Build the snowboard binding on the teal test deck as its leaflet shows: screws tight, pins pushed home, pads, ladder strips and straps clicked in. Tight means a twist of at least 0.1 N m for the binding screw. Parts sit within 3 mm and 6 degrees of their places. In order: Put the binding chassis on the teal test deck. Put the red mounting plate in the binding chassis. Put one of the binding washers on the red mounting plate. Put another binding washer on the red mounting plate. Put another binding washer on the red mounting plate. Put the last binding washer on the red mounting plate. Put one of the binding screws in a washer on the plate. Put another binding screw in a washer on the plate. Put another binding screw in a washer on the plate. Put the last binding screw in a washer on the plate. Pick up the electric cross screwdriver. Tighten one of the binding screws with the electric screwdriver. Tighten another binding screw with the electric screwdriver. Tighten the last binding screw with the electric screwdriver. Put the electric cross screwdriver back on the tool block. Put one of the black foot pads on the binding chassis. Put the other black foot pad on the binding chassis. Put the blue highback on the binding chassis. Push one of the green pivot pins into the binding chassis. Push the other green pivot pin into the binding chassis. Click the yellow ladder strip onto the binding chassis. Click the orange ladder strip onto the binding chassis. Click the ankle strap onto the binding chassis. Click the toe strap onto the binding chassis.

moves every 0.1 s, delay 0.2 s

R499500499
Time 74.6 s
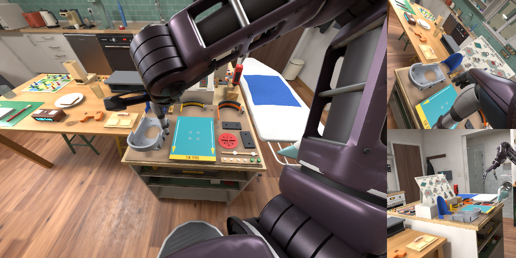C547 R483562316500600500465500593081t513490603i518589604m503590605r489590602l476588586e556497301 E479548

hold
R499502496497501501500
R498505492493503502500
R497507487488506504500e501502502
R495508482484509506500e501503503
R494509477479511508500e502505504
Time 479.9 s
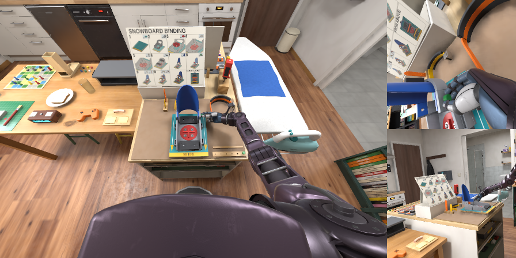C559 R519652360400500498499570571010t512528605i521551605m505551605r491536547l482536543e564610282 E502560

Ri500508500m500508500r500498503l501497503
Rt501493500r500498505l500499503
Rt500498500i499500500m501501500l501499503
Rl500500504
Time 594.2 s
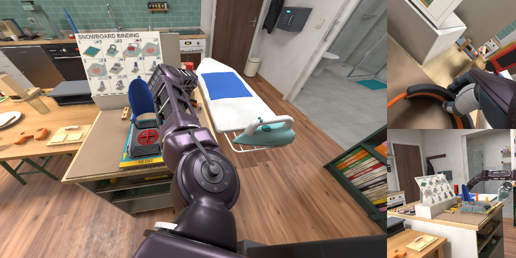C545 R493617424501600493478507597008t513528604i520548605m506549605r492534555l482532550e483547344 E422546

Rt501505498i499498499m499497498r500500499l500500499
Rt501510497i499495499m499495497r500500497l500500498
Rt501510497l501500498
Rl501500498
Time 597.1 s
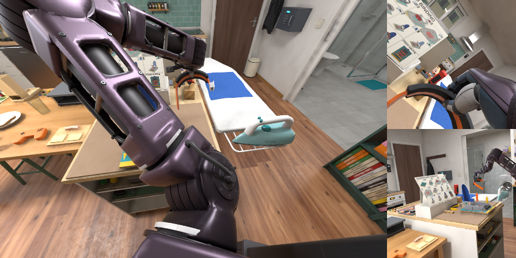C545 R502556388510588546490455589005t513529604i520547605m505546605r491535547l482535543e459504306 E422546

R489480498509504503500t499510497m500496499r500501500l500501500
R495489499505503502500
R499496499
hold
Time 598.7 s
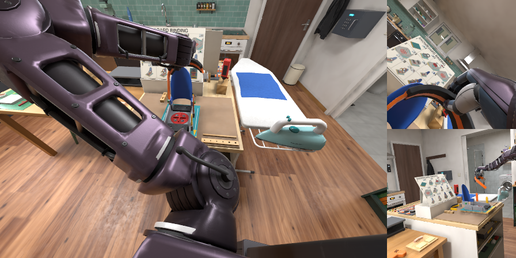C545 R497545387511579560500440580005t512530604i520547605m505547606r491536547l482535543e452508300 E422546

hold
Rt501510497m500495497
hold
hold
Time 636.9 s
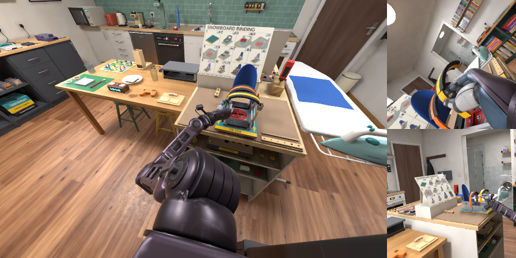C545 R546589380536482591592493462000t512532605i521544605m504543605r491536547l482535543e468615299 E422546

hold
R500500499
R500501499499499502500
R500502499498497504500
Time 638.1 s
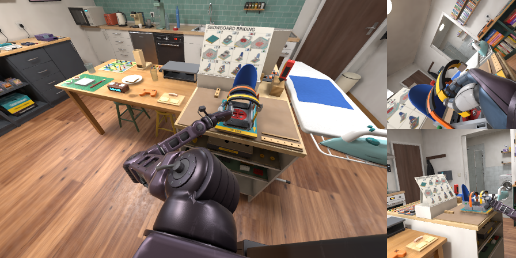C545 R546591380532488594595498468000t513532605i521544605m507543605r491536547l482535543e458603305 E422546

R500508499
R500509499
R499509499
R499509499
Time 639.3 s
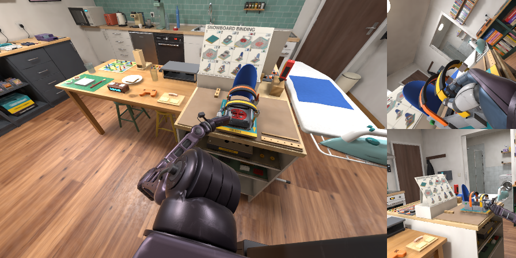C545 R546599380532487594595498468000t513532605i521544605m507543605r491536547l482535543e469616296 E422546

hold
R501502499t502525488i496490496
R500504498
R500505498
R500505499i497488494m497489494
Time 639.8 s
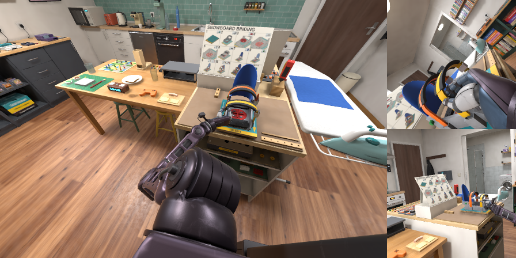C545 R546599380532487594595498468000t514532605i521545605m507543605r491536547l482535543e469617296 E422546

hold
hold
R499501500
R499499500t499524488i499487494m497488493
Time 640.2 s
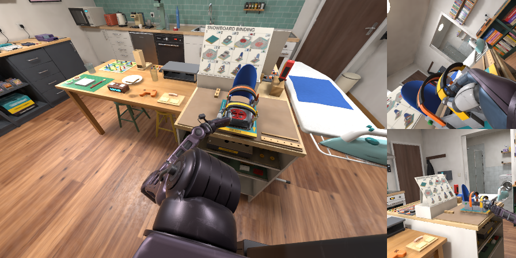C545 R546600381532486594595498468000t515533604i518545605m507543605r491536547l482535543e471618295 E422546

R499496500
R499494500
Rt499524489i496489496m500492496
Ri496490496m501494497
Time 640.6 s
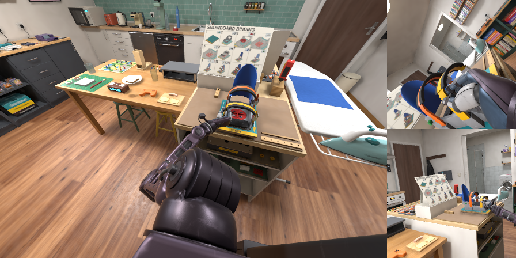C545 R546600380532487594595498467000t515533604i521546605m504543605r491536547l482535543e470617295 E422546

Rt498525488i496489495
R498498498i497487494m501492495
Rt498523489i496486494m500491495
R498499498500500498500
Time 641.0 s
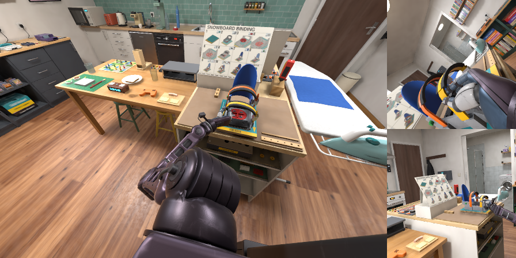C545 R546599380532487594595498467000t515534604i521547606m504544605r491536547l482535543e469616296 E422546

R499500498499500496500
R499501498499500495500
R499500499499500496500
R499500500499500496500t498523489i498485494
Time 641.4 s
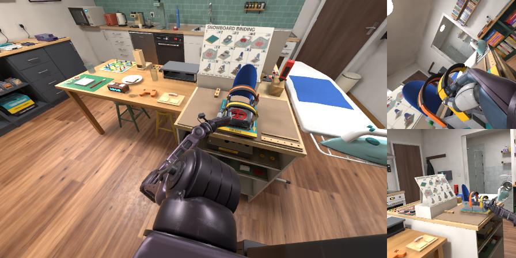C545 R546600380532487594594495467000t514534604i519546606m503543605r491536547l482535543e471618295 E422546

R499500500498500495500
R498500499498500494500
R499499498499500495500t497525488i496490496m502492496
hold
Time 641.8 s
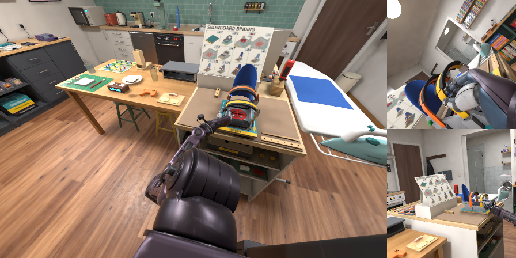C545 R546600380531487594594488467000t514532605i522544605m503543605r491536547l482535543e475621292 E422546

hold
Ri496489495m498491495
hold
hold
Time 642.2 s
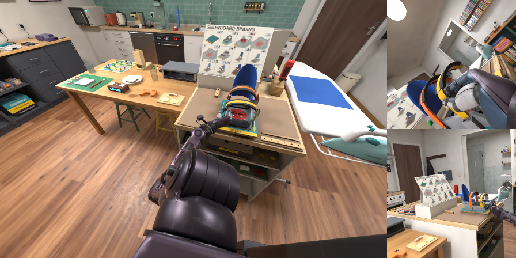C545 R546600380530486594593485468000t514532605i521545606m507543605r491536547l482535543e477622291 E422546

R500499500500501501500i497488494m501492495
R500499501500501502500
hold
hold
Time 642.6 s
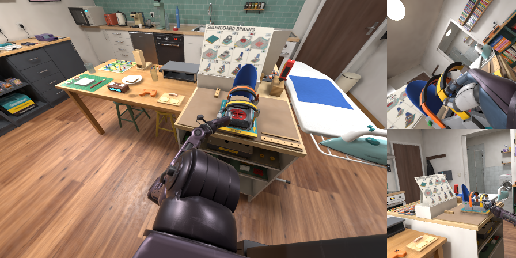C545 R546600381531487594593486467000t513533605i520545605m505543605r491536547l482535543e477622291 E422546

hold
hold
R500501499
R499503499
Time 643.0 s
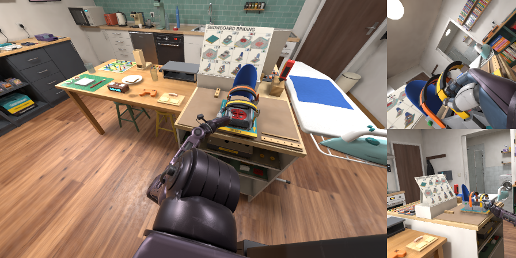C545 R546600381532487594593487467000t513533605i520545605m507543605r491536547l482535543e476621292 E422546

R499503499
R500503499
hold
hold
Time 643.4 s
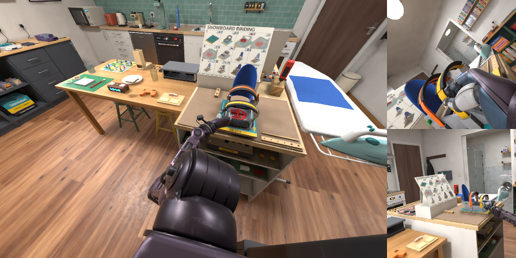C545 R546601381532487594593487467000t513533605i520545605m507543605r491536547l482535543e477622291 E422546

hold
R499502499t500534480i496483492m497487493
R499505499t501537476i495482490m497485491
R500504499498500501500i495481490m497484491
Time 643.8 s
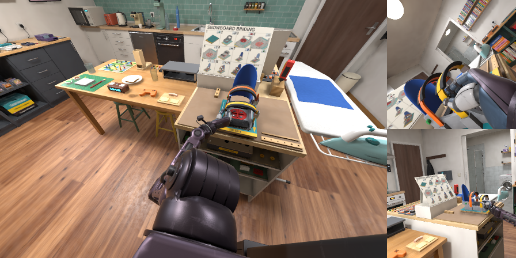C545 R546601381532487594593487467000t514533605i520545605m507543605r491536547l482535543e477622291 E422546

R500502500495500502500m497484490
R500501499494501502500
R499501499493500501500t501537476
R499501499493500501500
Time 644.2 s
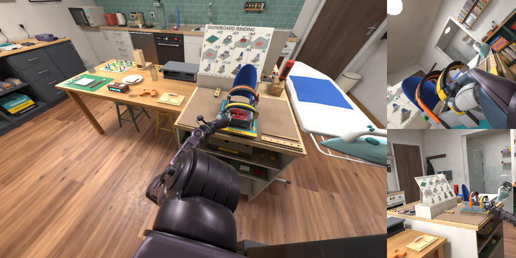C545 R546603381532492594594487467000t514533604i520545605m505543605r491536547l482535543e475621292 E422546

R500501499494500502500
R500501499494500502500
R500502498494500502500
R500503499496500501500
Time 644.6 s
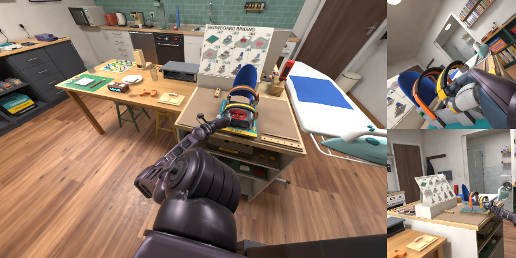C545 R546605381532502595594487469000t514533604i521545605m505543605r491536547l482535543e466614297 E422546

R499505499498500500500e503504497
R499506499
R500508500
R500510500
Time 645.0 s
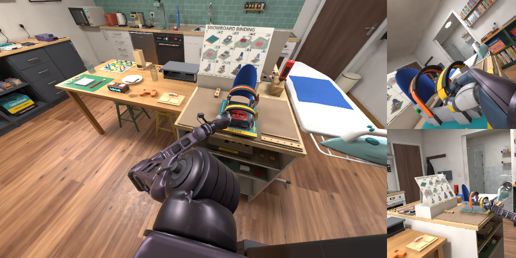C545 R546606381532506595594486469000t515534604i521545605m506544605r491536547l482535543e462609301 E422546

R499512500
R500514500t503537476i494480490m498482488
R500515500
hold
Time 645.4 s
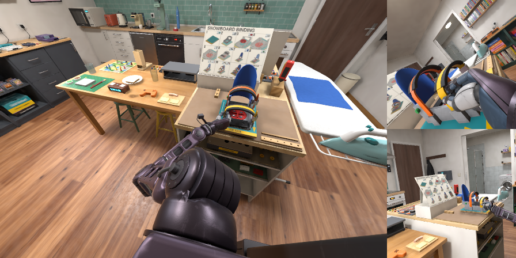C545 R546607382532505595594486469000t517535604i521546606m506544606r491536547l482535543e465613299 E422546

R500511500
hold
hold
R500506500
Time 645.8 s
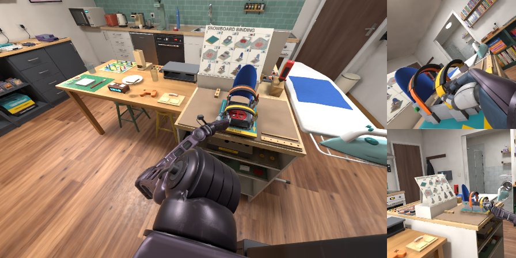C545 R546608382532505595594485469000t522536604i521546606m505544606r491536547l482535543e467615298 E422546

R500501500
R500498501
R500495500
R500495500
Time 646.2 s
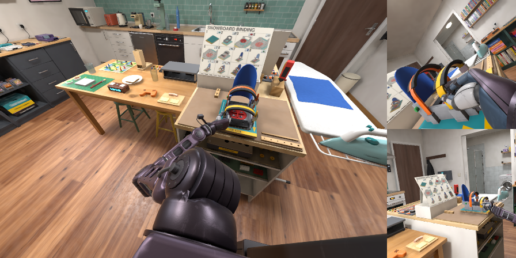C545 R546607381532506595594485469000t520536604i520546606m505544605r491536547l482535543e465613298 E422546

hold
hold
Rt501535476i495479489m499481487
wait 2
R500498500
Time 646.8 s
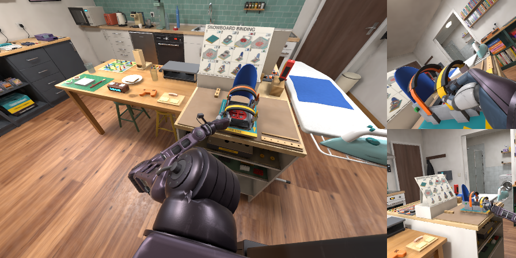C545 R546607381532507594594486469000t519535604i520546606m505544605r491536547l482535543e462610300 E422546

R500500500t501529484i496484493m499486492
Rt500511496i499495498m500495498
Rt499499500i499501500m500501500
Rt499497500i499503500m499503500
Rt499496500i500505500m500505500
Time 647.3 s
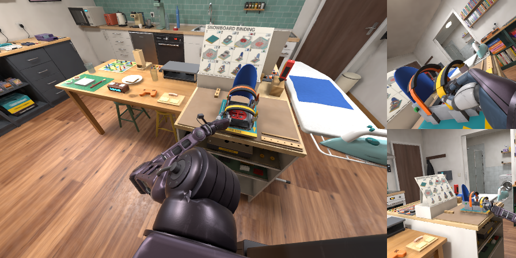C545 R546607381532507594594486469000t520534604i522546606m505544605r491536547l482535543e463611299 E422546

Rt496486499i501515499m500515499r500498502l500500502
Rt495487500i499513499r501497503l500499503
Rt495491500i499507500m500509500r500499504l501498505
Rm500502500r500500503l500499503
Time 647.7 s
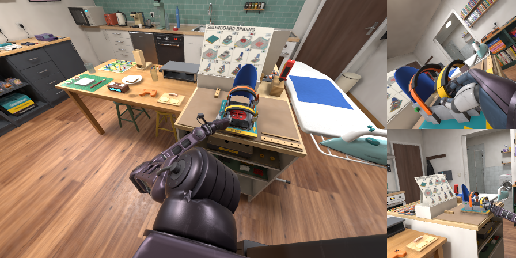C545 R546607381532507595594486469010t518529604i521552606m505550605r491536547l481535543e463610300 E422546

Rt498500500r500500502l500500501
Ri500499500r500500502l500500501
hold
Rr500500502
Rl501500501
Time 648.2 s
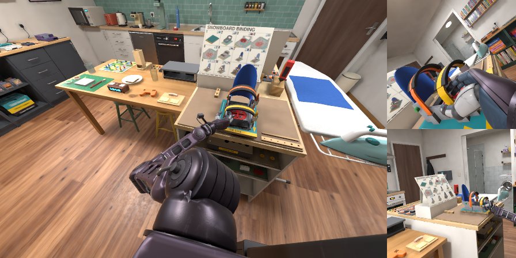C545 R546607381532507595594486469026t513520604i520559606m505559605r492534552l481533547e463610300 E422546

Rr500500502l501500501
R499499498l500500501
R497498491r500500502l500500502
R495496483
R493494477
R492492473
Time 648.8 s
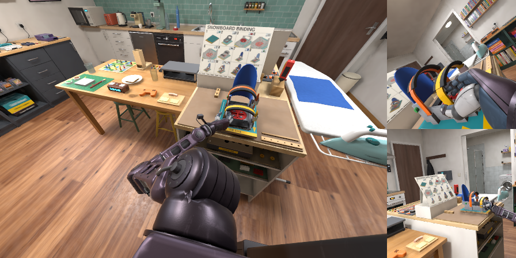C545 R545607379532507595594486469026t513520604i520559606m505559605r492534555l482533550e461610299 E422546

R491489470
R491487470501501501500t500504500i500494500m500496500e475470498
R490489481503501504500
R490492494505502507500t500504500i500494499m500496500
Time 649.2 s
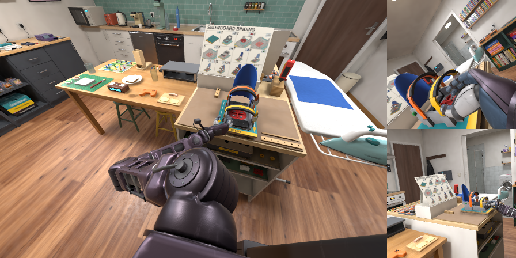C545 R541603367532507595594486469026t513520604i520559606m505559605r492534556l482533550e451600298 E422546

R489495508508503510500t500504500i500494499m500496500
R488497516510504513500i500494500m500496500e504513489
R488498519510505515500t499503500i500496500m500496500
R489497519511505515500t499504500i500496500m500495500
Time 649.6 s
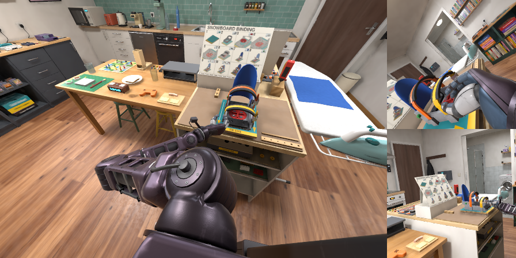C545 R537600367534503594594501466014t513525604i520551605m505553605r492534556l482533550e445593296 E422546

R491498520511505515500i500495500m500495500
R493499520510505515500t500504500m500495500
R494499520510505515500t500504500i500495500m500495500
R495499519510505514500t500504500m500495500
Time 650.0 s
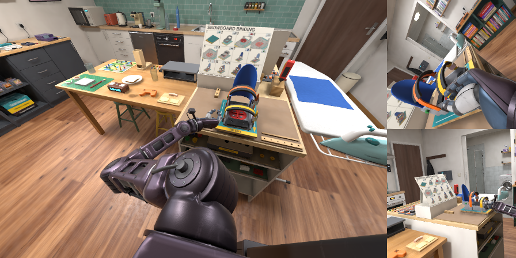C545 R533599376542496591588527460005t512529604i520545606m505548605r492534556l482533550e448597296 E422546

R496499519511505514500t500504500
R497499519511505514500t500504500
R498499520511505515500t500501500
R500500520510506515500t501506498i499496499m500497499r500500499l500500499
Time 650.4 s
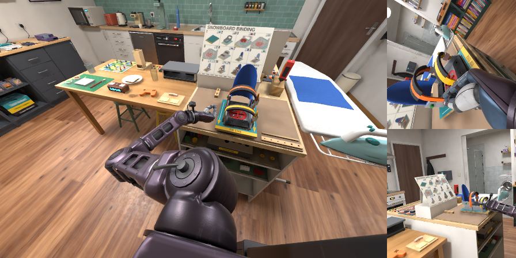C545 R531599384550492586576551460000t512533605i520542606m505543605r492534556l482533550e449594303 E422546

R501500519510506514500t501512496i498494498m500494497r500500497l501500498
R502501519510506514500t502515494i498493497m500492496
R503501519511505514500t501506498i499497499m500497499l501500498
R504500519511506514500t500502499i499499499m499499499r500500498l500500498
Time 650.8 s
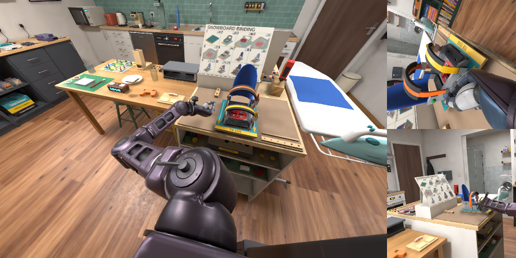C545 R531599393560490579560571464000t513536604i520541605m505541605r492534554l482533549e452590312 E422546

R505500519511506514500t500502499r500500498l500500498
R506501519511506514500i499498499
R507501519511506514500r500501499l500501499
R507501519511506514500r500501499
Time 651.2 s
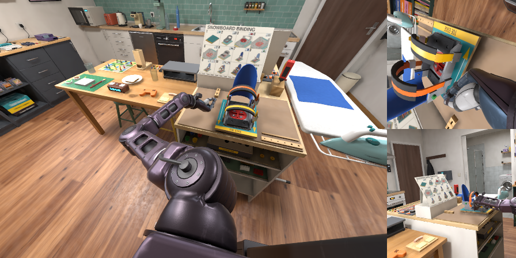C545 R533600401569491572540587472000t512534604i519540605m505541605r492534552l482533547e457585320 E422546

R508502519511506514500
R509502519511506514500i501500500
R510502519511506513500
R512502519511506513500m500498500
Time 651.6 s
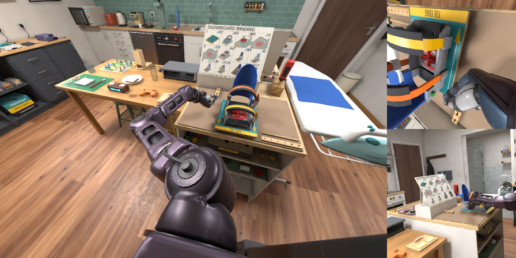C545 R537601410577495563519597485000t512534604i519540605m505541604r492535551l482534546e463581329 E422546

R515503517509504510500
R519505514506502507500
R520506510503500504500
R517505506
